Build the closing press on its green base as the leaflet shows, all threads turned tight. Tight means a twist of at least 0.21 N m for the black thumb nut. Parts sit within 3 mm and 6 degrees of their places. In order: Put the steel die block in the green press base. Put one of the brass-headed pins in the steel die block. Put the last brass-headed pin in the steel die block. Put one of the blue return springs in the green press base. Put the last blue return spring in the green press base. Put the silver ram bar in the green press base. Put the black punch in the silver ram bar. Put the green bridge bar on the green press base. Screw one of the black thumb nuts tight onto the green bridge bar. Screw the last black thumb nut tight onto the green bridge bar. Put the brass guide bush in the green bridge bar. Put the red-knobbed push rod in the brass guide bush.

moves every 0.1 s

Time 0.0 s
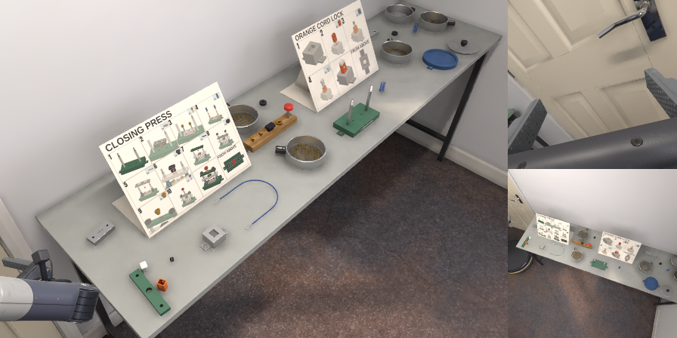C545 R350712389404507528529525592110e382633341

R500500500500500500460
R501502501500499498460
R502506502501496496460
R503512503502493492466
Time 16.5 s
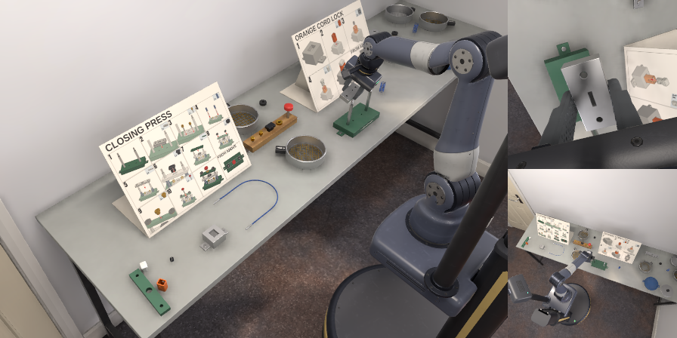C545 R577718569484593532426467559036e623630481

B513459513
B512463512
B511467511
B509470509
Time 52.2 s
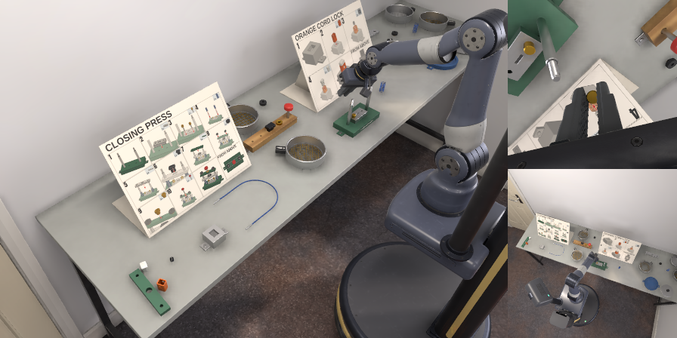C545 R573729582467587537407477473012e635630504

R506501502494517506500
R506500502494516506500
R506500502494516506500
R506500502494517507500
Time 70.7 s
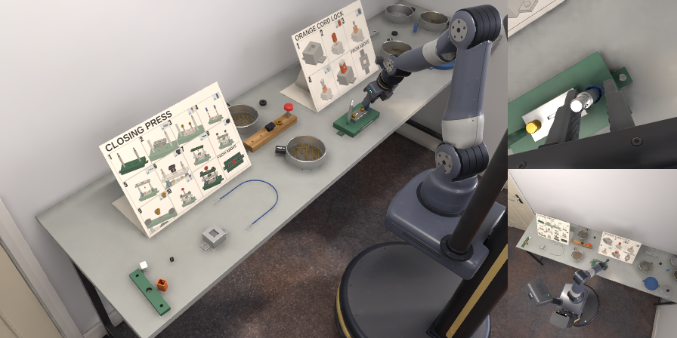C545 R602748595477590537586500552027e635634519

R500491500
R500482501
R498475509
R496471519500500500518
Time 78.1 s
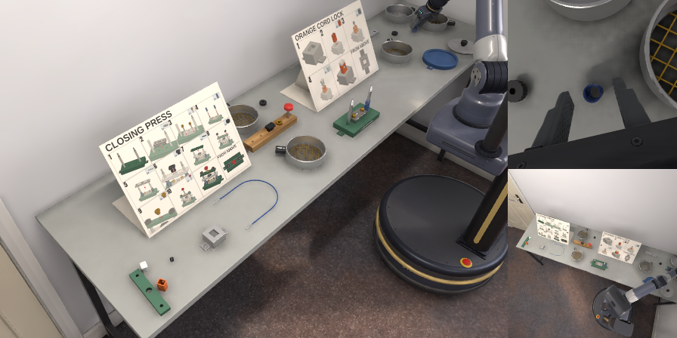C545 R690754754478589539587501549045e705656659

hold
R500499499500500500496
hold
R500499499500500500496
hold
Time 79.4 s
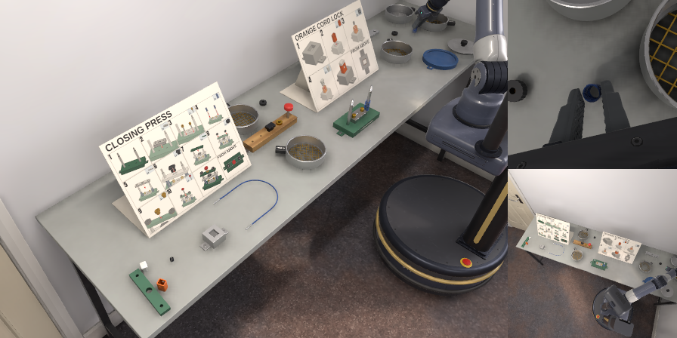C545 R691754754478589539587501549021e705656659

R500500500500500500496
hold
R500497499500500500496
R500489499
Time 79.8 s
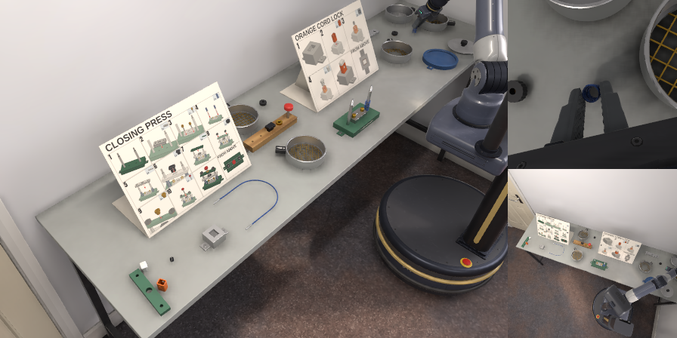C545 R690754754478589539587501549019e705656659

R499478497
R495467490500497499500
R489463480501494498500
R483468469501492497500
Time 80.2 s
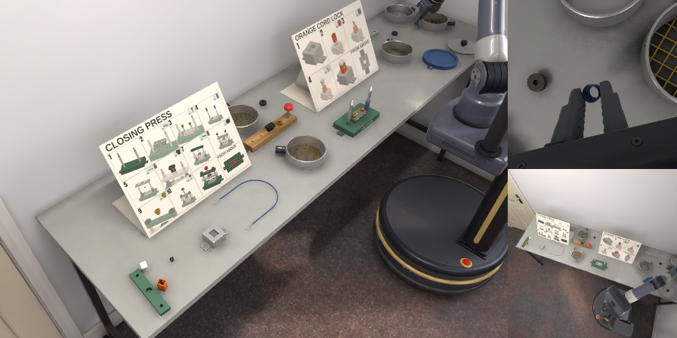C545 R688742750477590538585499552019e704650652

R478477460501489496500
R475486456501488495500
R474490453501487495500
R474492454500487496500
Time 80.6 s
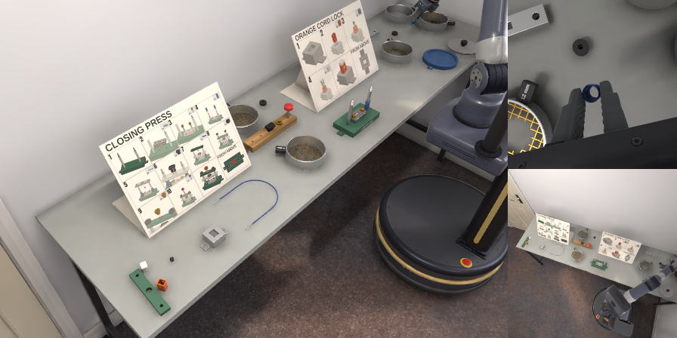C545 R677734731477590536574492566019e701639636

R474492454500487496500
R474493454501487496500
R474493454501487496500
R474492454501487496500
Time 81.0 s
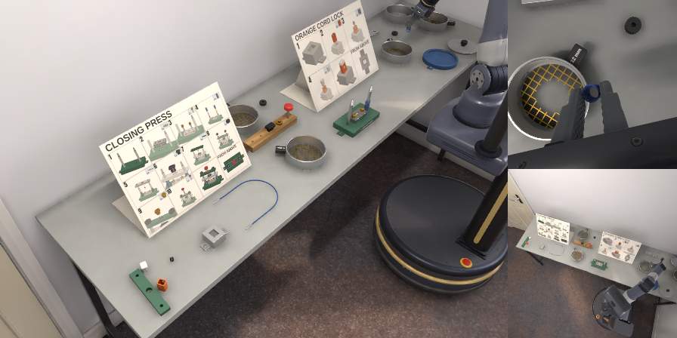C545 R665731711476591533560486579019e699633622

R474492454501487496500
R474492454500487496500
R474492455500487497500
R474492455500486497500
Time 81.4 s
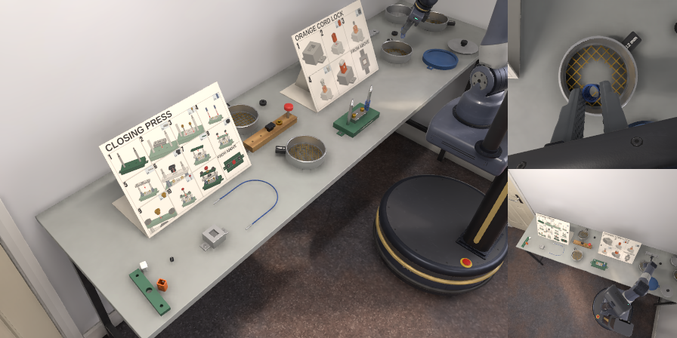C545 R653728691476592530542482589019e700630608

R474493455500486497500
R474493454499486497500
R474492454498487497500
R473492455498487498500
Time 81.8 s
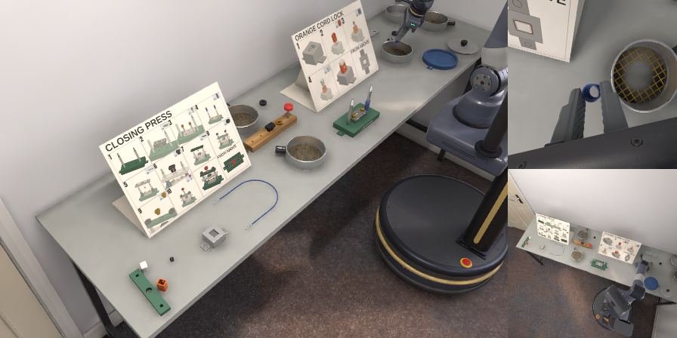C545 R641725671475594525522481596019e703629599

R473493455498486498500
R474493454497486499500
R473492454496486499500
R473492454496485499500
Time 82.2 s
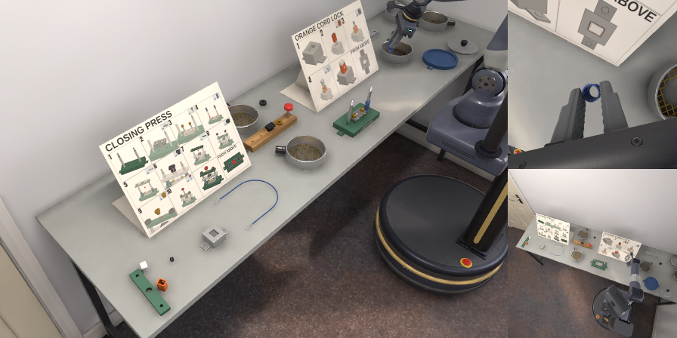C545 R630721651474595516501483599019e705629595

R473492454495485499500
R473492454495486500500
R472492453494486501500
R473492453494486501500
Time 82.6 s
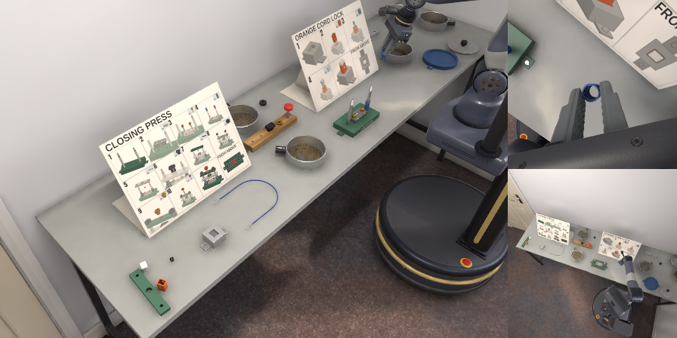C545 R618718631472596504479489597019e705629595

R473492453494485501500
R473492454494485502500
R472491453494485503500
R472491453495486503500
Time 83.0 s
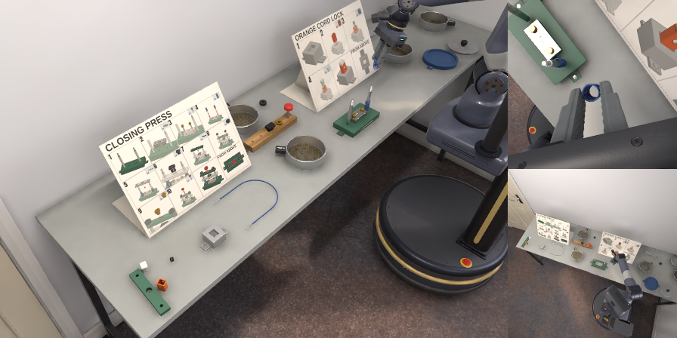C545 R606715610470595491458496591019e700629595

R472491453495486503500
R472492453494485504500
R473492454494486504500
R473496454495486505500
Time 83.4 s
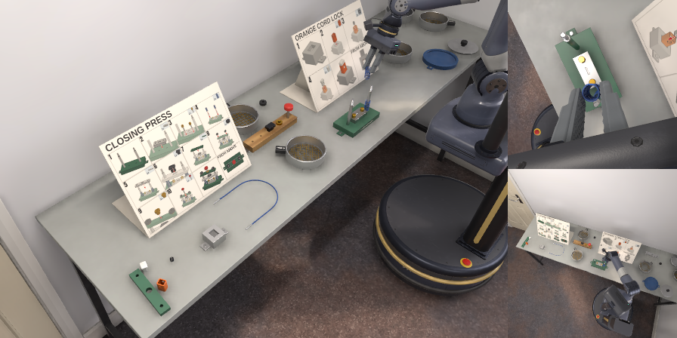C545 R594711589469593478440499580019e692630595

R475501457495487505500
R482507470496491504500
R490511485497496502500
R496510495498498501500
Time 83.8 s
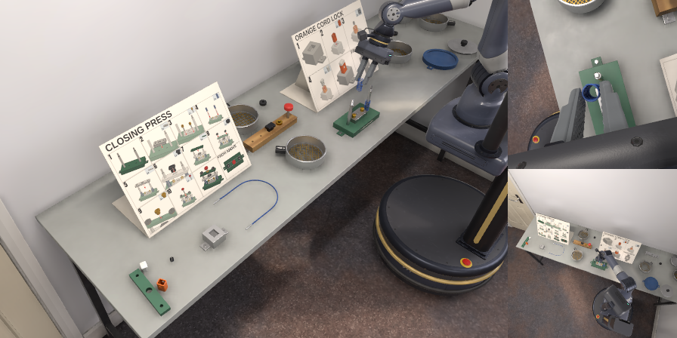C545 R586714576468590469429499571019e684631594

R499506499
hold
R501500501
R501500501
hold
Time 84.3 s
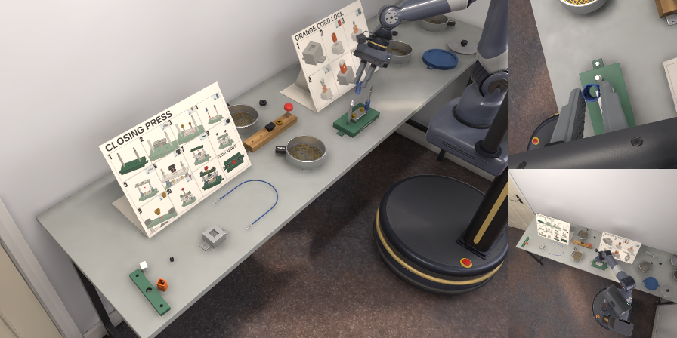C545 R585716576469590468429500570019e683632594

hold
hold
R501499501
R502499501
hold
R501499501
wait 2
R495504497
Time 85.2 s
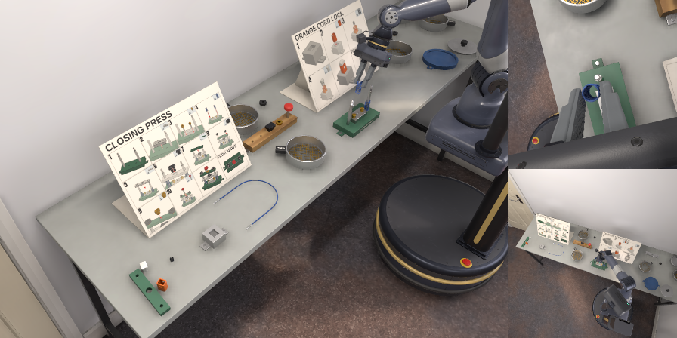C545 R585716576469590468429500570019e683632594

R490508493
R491508494
R496505497500500501500
R499505499
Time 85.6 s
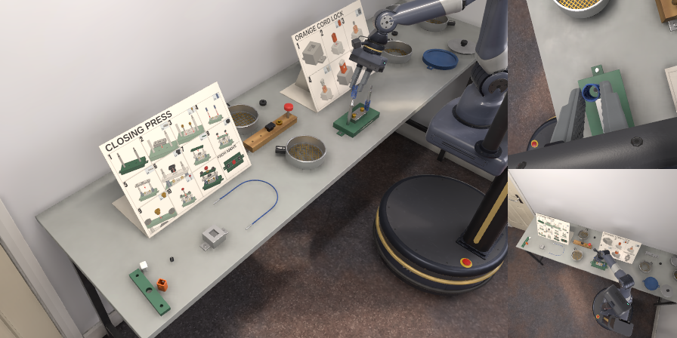C545 R582719573468590469429499570019e679633593

R500506500
R501508500
R501511501
R501511501
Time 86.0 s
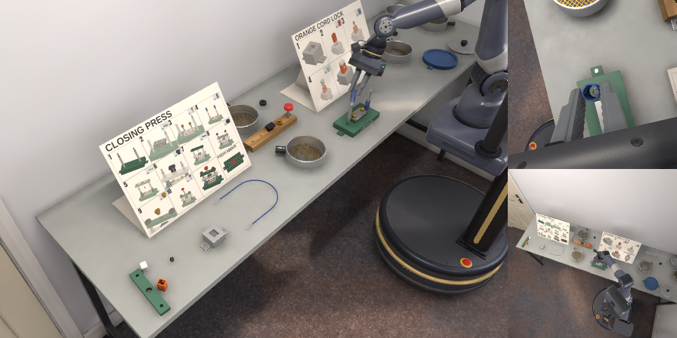C545 R581723573468589469429499570019e677634593

R501509501
R501507500
R501508500
R501514501
